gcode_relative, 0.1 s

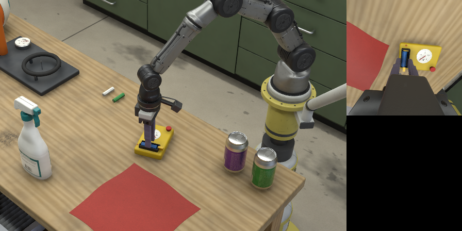R 456 148 58, 0 0 -100, -39 -92 0, 20. Camera 517 1389 1235, -8 -75 -65, -100 8 2

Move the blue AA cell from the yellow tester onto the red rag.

G91 G1 X0.2 Y0.4 Z-2.1
